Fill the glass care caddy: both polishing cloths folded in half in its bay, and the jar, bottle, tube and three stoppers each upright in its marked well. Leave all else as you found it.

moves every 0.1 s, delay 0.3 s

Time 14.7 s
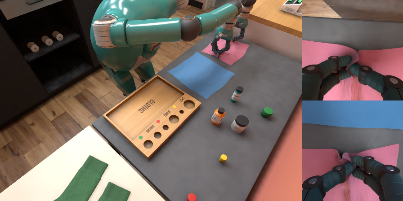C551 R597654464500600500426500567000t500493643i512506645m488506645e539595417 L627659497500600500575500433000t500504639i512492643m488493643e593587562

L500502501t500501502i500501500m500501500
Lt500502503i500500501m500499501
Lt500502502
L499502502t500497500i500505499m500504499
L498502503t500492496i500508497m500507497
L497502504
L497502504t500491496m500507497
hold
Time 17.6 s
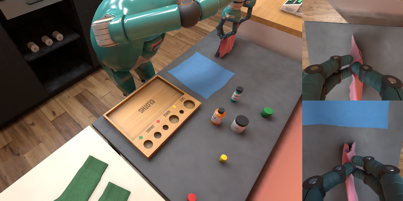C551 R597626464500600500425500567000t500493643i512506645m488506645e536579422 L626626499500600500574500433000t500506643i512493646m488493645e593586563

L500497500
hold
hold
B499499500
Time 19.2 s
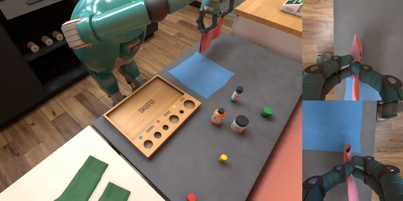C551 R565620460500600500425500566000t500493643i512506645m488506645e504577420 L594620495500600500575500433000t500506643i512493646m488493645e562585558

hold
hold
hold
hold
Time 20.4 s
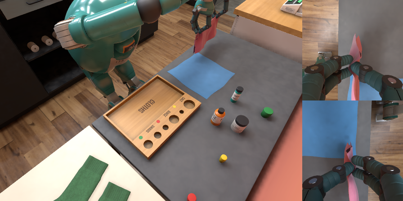C551 R560619456500600500425500566000t500493643i512506645m488506645e500576414 L589619491500600500575500434000t500506643i512493646m488493645e559584555

R480501455e485498448 L481501455500501500500
R480500454500501500500e483500451 L481501453
R480501455e480502454 L481501453
R480501454e478500458 L481501453
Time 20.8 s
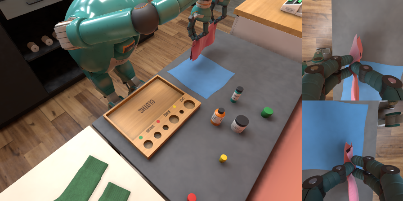C551 R553619438500600500425500566000t500493643i512506645m488506645e496575392 L582619473500600501574501433000t500506643i512493646m488493645e567578543

R480501454500500501500 L481501453
R480501454 L480501453e508487457
R481501454 L481502453499501500500e505488456
R481501454 L481501453e502489455
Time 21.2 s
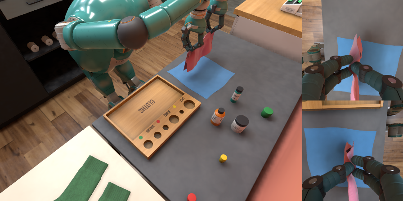C551 R544620418501600500426500567000t500493643i512506645m488506645e486575372 L574620452500600501574501433000t500506643i512493646m488493645e573573525

R480501454500501501500 L481501454
R480501454 L481501454
R480501455e469503476 L481502454
R480501454499500500500e467501478 L480501453
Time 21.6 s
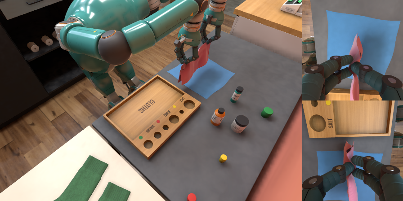C551 R535620397500600500426500567000t500493643i512506645m488506645e474578357 L565620431500600501574500432000t500506643i512493646m488493645e575568504

R480501454 L480501454499501500500
R480501454 L481501453
R481501455500501501500 L482502453
R481501454 L481501453
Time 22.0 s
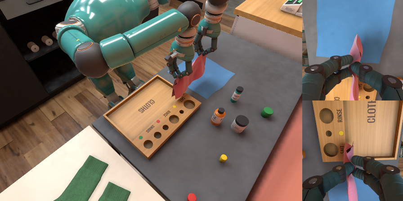C551 R527621377500600500426500568000t500493643i512506645m488506645e460579347 L557621410500600500573500432000t500506643i512493646m488493645e571567483

R480502454e471503489 L481501454
R480501454e473499492 L481501454500501500500
R480501454499501500500 L481501454
R481501456 L481501456
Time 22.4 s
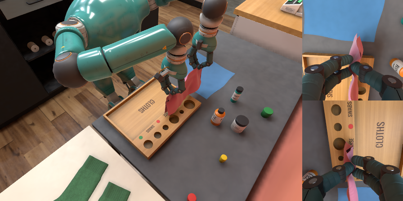C551 R518621356500600501427499568000t500493643i512506645m488506645e447582341 L549621389500600500573500432000t500506643i512493646m488493645e563568462

R483501460 L483501459
R487501470 L487501469
R491500480 L492501480
R496499490 L497500490
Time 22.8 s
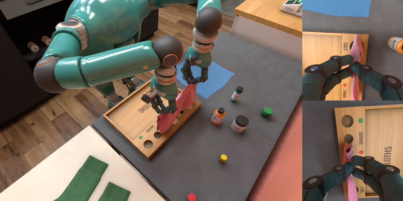C551 R510622337500600500427500569000t500493643i512506645m488506645e438583339 L541622369500600501572501431000t500506643i512493646m488493645e547572443

hold
hold
hold
hold
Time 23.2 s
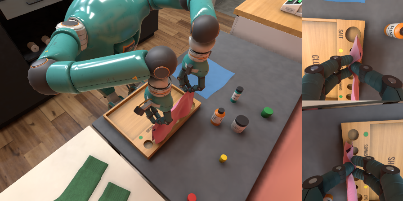C551 R508622331500600500427500569000t500493643i512506645m488506645e436583338 L539622364500600500573500431000t500506643i512493646m488493645e541574437

R500500500
hold
hold
hold
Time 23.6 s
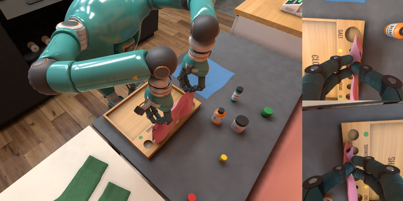C551 R508622331500600500427500569000t500493643i512506645m488506645e436583338 L539622364500600500573500431000t500506643i512493646m488493645e541574437

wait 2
R497508504 L499508503
R493516508 L496516507
R487521513 L491520512
R481521518500499500500 L485521517e518498515
R478519522e475502498 L479520521e516495515
R477516523e476498500 L477516523
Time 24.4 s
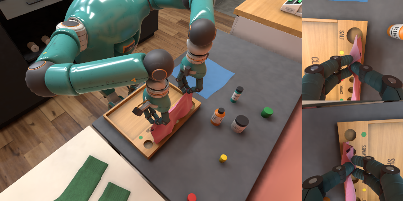C551 R505628335500600500428500569000t500493643i512506645m488506645e432586337 L537628367500600500573500431000t500506643i512493646m488493645e546575440

R476516523501500500500 L477516523
R476518522 L477518523
R477519522 L477519522
R477520521 L478520521
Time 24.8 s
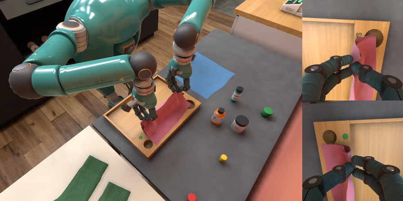C551 R494636344500600499427500568000t500493643i512506645m488506645e421586336 L527636376501600500573499431000t500506643i512493646m488493645e552573446

R478520521 L478521521
R479520520 L479520520
R480519519 L480519519
R481517518 L481517518
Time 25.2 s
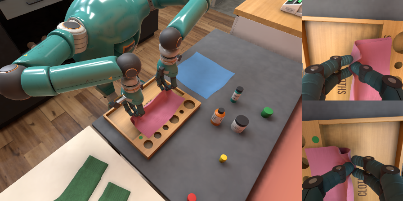C551 R484645354500600499427500568000t500493643i512506645m488506645e411588337 L517645386500600500573500431000t500506643i512493646m488493645e555574448

R484513515 L484513515
R487509512 L488510512500500501500
R493505507 L494505507
L498502502
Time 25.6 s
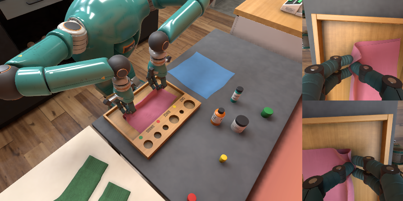C551 R476652361500600499427500569000t500493643i512506645m488506645e405589338 L508652393500600500573500431000t500506643i512493646m488493645e555575448

hold
hold
hold
R500499501t500507497i500495498m500496498 L499499501t500494497i500505497m500505498
R499499501t500498500i500503500m500503500 L498498502t500503500i500498499m500498500
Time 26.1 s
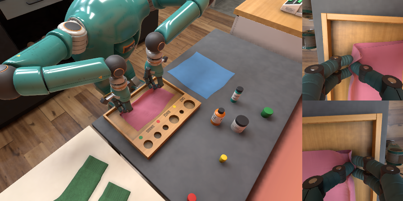C551 R474654363500600500427500569000t500493643i512506645m488506645e404589338 L507654395500600500573500431000t500506643i512493646m488493645e555576448

R498499502t500489501i500511501m500511501 L498498502t500512502i500490501m500490501
R498499502t500486502i500514501m500514502 L498499502t500515502i500488501m500487501
R499499501t500487502 Lt500513502i500489501
Rt500493501 Lm500494501
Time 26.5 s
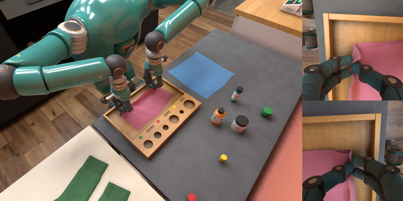C551 R474653364500600500427500568000t500491644i512509645m488508645e404589338 L506653396500600500573500431001t500509643i512490645m488491645e555575448

Lt500502501
hold
R500499500t500496500i500504500m500505500 L500499500t500505500i500495500m500495500
R500492500t500492500i500508500m500509500 L500492500t500508500i500492500m500492500
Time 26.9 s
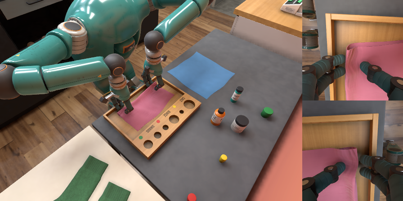C551 R473653364500600500427500568024t500479645i512520646m488519647e404589338 L506653396500600500573500431024t500521646i512480646m488480646e555575448

R501483500t500493500m500508500 L501483501e498488504
R505472502 L505472503
R511465506 L511464506
R522468513500501500500e528491496 L523469513
R533477520e542493494 L534478519500501499500
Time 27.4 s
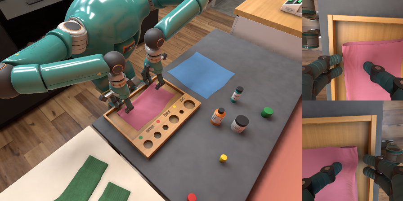C551 R474648364500600500427500569038t500472645i512527646m488527647e404586339 L506648396500600500573500431038t500528646i512473646m488473647e555570451

R540488523500501500500e553496496 L541489523
R541497525 L542498525500501500500
R541501525500501500500 L543501525
R542501525501501500500 L544501525501501500500
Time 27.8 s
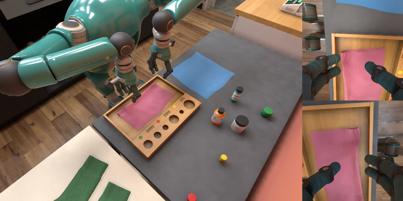C551 R485635371500600500428500569040t500471645i512528646m488528647e422584337 L517636403500600500572500431040t500529646i512472646m488472647e563566464

R542500524 L543501524
R541501524500502499500e547498514 L543501524500501499500e513505539
R540501525e545497517 L543501524500502499500e510504539
R541500525500501499500e544499520 L543501525e509506539
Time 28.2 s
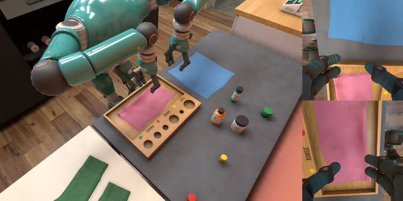C551 R503635382499600500429499570040t500471645i512528646m488528647e446585340 L537636414499600500571500430040t500529646i512472646m488472647e573570482

R542500525e542500522 L543501524e507507536
R541501524500501500500e540501525 L543501524500501500500e505508535
R540501524e538501527 L542501524e503509532
R541500525500501499500e536501530 L543501525501501500500e501507529
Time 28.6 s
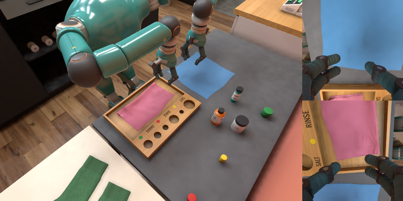C551 R522635393500600500430500572040t500471645i512528646m488528647e465584349 L556636426500600500570500429040t500529646i512472646m488472647e576572499

R539500523500501499500e532501530 L541501523e500506525
R535500521500501499500e528500530 L537501521500501499500e499505521
R527501516500501499500 L528500516
R518501511 L519500511
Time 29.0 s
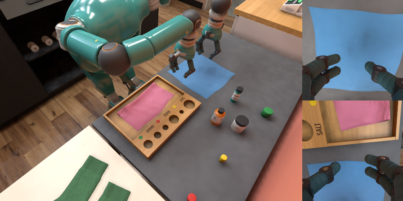C551 R540635404499600500431499573040t500471645i512528646m488528647e482585362 L575637437499600500569501427040t500529646i512472646m488472647e577576512

R509500505 L509500505
hold
hold
hold
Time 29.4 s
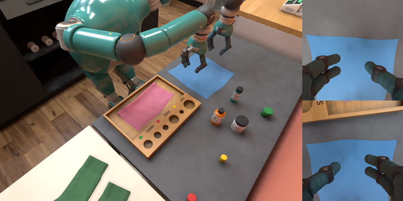C551 R550636411499600500432500573040t500471645i512528646m488528647e488585370 L586637443500600500568500427040t500529646i512472646m488472647e577577517

R499509498 L500509499
R499519497 L501520498
R499530495 L501531498
R499537495 L501537498
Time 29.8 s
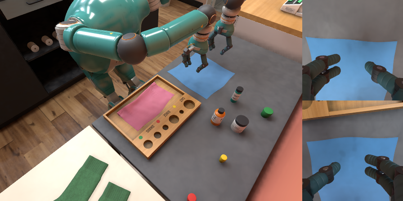C551 R550636411500600500432500573040t500471645i512528646m488528647e488586370 L586637443500600500568500427040t500529646i512472646m488472647e577577517

R499533496e499516495 L501534498
R499525499e500509498 L501526499
R499518500 L500518500
R499514500 L500514500
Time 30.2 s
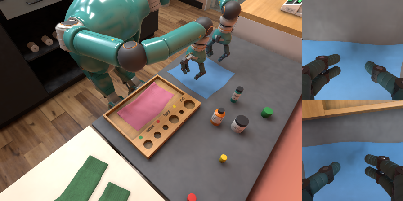C551 R550650409500600500432500573040t500471645i512528646m488528647e488593367 L586652443500600500568500427040t500529646i512472646m488472647e579582515

R500507500 L500507500
hold
Li500500501
Ri500501501 Lm500499501
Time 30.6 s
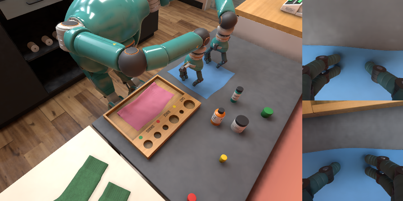C551 R550657409500600500432500573040t500471645i512528646m488528647e488596367 L586658442500600500568500427040t500529646i512472646m488472646e579584515

Rt500504500i500497501m500496500 Lt500495500i500503501m500503501
R500502501t500512500i500489500m500488500 L499503501t500487500i500511501m500511501
R498502502i500489500 L498503502m500511500
R498502502t500508500i500492500m500493500 L498503502t500494500i500512500m500511500
R500502501t500514495i500488497m500490497 L499504501t500496499i500500499m500507499
R500502501t500526487i500477492m500480492 L499504501t500492497i500507498m500505498
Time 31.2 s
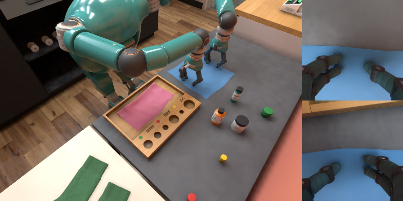C551 R549657409500600500432500573030t500476646i512525647m488522647e488596367 L586658443500600501568500427029t500522646i512476647m488476647e579584515

R499502501t500533480i500470487m500473487 L499504502t500479491i500517494m500512495
R498501502t500524486i500478490m500480490 L498504503t500469483i500526490m500521490
R498500502t500515492i500487494m500485494 L498503503t500470482i500527488m500521489
R498500502t500509497i500491497m500491497 L498501502t500482490i500517493m500516493
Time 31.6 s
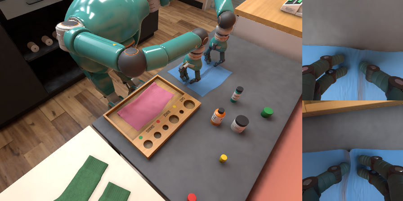C551 R549657410500600500432500573000t500495640i512509643m488508643e488596367 L585658444500600500568500427018t500517645i512478646m488485646e579584516

R498500502t500504500i500495499m500495499 L498501502t500489495i500509497m500511496
Rt500501501i500498500m500498500 Lt500495498i500505499m500506498
R499501501t500499502i500499500m500499500 Lt500498500i500502500m500503499
Rt500497502i500499500m500500501 Lt500501502i500499501m500501500
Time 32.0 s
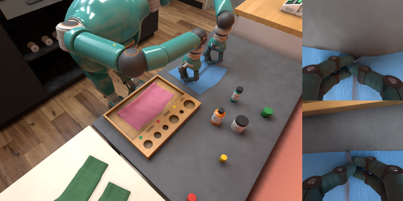C551 R548657411500600500432500573000t500497640i512508643m488507644e488596367 L584659445500600500568500427000t500502639i512492642m488492643e579584517

Rt500496503i500500501m500500501 Lt500503503i500498502m500500501
Rt500496503i500501501m500501501 Lt500504503i500497502m500499501
Rt500496502 Lt500504503i500497502m500498501
Rt500499501i500501501m500500501 Lt500502502m500499501
R499501501t500504499i500497500m500497499 L498502502t500496499i500501500m500503500
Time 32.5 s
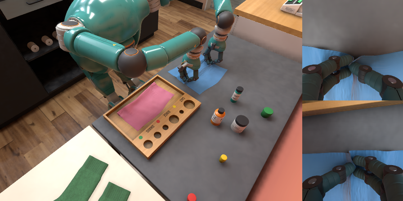C551 R548657411500600500432500573000t500493644i512508645m488508645e488596367 L584659445500600500568499427000t500506643i512492644m488491644e579584517

R498502502t500509496i500493498m500493497 L498502503t500491496i500505498m500507498
R498502502t500511495i500492497m500492496 L497502504t500490495i500506498m500507497
R497502503t500511495m500492497 L497502504m500507497
Ri500493497
hold
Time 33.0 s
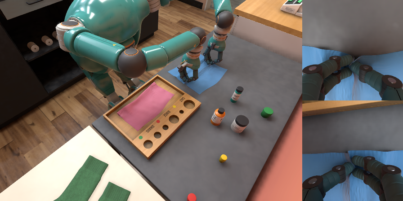C551 R547657412500600500432500573000t500493643i512506645m488506645e488596367 L584659445501600500568499427000t500506643i512493644m488493645e578584518

Rt500511495
hold
R499500501
R499496501t500510495 L499497501t500491496m500506498e499495500
R500490501 L499490502
R501483500t500509496i500494498 L500483500
R500481499 L500481500
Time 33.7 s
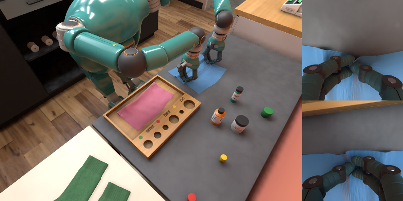C551 R547657412500600500432500573000t500494644i512506645m488505645e487595367 L583659446500600500568500427000t500506643i512493644m488493644e578583518

R500483499 L500482500
R500486500 L500486500
R501492500 L500492500
hold
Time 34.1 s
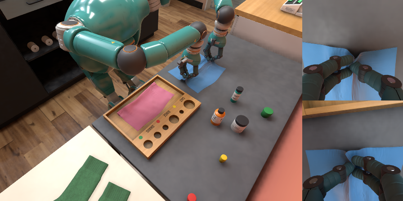C551 R546650412500600500432500573000t500494644i512506645m488505645e487592367 L583652446500600500568500427000t500505643i512493644m488493645e577581519

hold
hold
R500493500 L500492500
R500483500 L500482500
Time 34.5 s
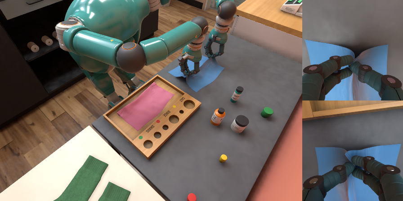C551 R547647412500600500432500573000t500494644i512506645m488506645e487591367 L583649446500600500568500427000t500505643i512493644m488493645e577580520

R500473500e498483503 L500472500
R500465499 L500464500
R498461496 L498459496
R495463491 L495460491
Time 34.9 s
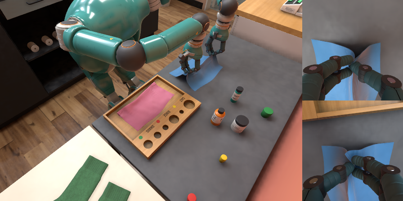C551 R547640412500600500432500573000t500494644i512506645m488506645e487587368 L583642446500600500568500427000t500505643i512493644m488493645e577578520

R491466480 L490465481
R487473470500499500500 L485472471500499500500
R482485462e476492478 L481484463e498487463
R479494457500499500500e471497474 L478493458500499500500e496488458
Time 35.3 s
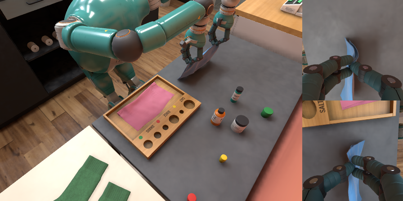C551 R544624408500600500432500573000t500494644i512506645m488506645e483579366 L581624442500600500568500427000t500505643i512493644m488493645e576573515

R478499456500499501500e470502474 L477499456500499500500e495491456
R478501455500499501500e470504475 L477501455500499500500e494495455
R478502454499499500500e469505477 L477502455500499500500e492497455
R478503454499499500500e468505479 L477503456500499500500
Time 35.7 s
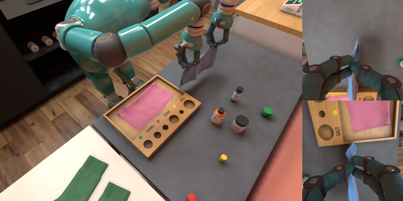C551 R536619390500600501431500572000t500494644i512506645m488506645e471578355 L572620424500600500569500428000t500505643i512493644m488493645e575568498

R478502455500499501500e468504482 L477502456499499500500
R478502455500499501500 L477502456499499500500
R478502455499499500500 L477502455500499500500
R478502455499499500500 L477502455500499500500
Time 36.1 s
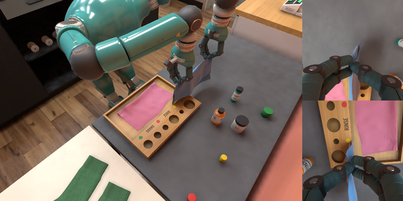C551 R526620369500600500429500571000t500494644i512506645m488506645e458580346 L562620404500600500571500429000t500505643i512493644m488493645e570567477

R477501455 L476502456499499500500
R478501455500499500500 L477502456499499500500
R479501457500498500500e477500495 L479502458500498500500
R480502460 L480502461
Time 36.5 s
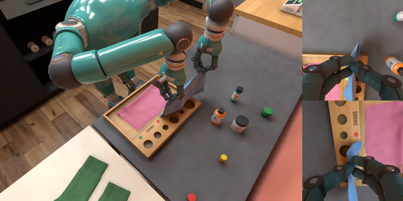C551 R516621349500600500429500570000t500494644i512506645m488506645e445583340 L552621383500600500572500430000t500505643i512493644m488493645e560569457

R485501470 L484501471
R491501481 L490500481
R496500491499500501500 L496500491
R499500497 L499500497
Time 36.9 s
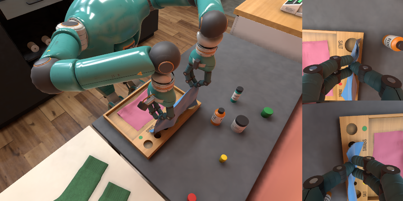C551 R508622332500600501427500569000t500494644i512506645m488506645e437583338 L543622367500600501573501431000t500505643i512493644m488493645e545573440

hold
hold
hold
R497507504 L497507503
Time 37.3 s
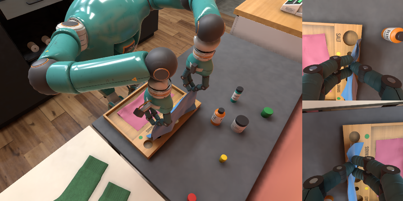C551 R507622330499600500427500569000t500494644i512506645m488506645e436583338 L542622365500600500573500431000t500505643i512493644m488493645e542574438

R492514508 L493515507
R486519513500500499500 L487520513
R482521517 L482521517e517496514
R479518521 L479518521
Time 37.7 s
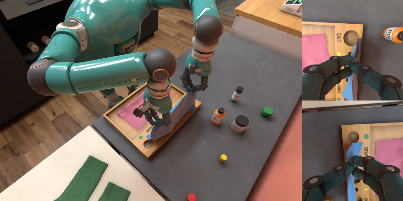C551 R506625331499600500427500569000t500494644i512506645m488506645e434585337 L540625366500600500573500431000t500505643i512493644m488493645e545575440

R477515523 L477515522
R476515522 L477515523
R477516522 L477516523
R477517522 L477517522
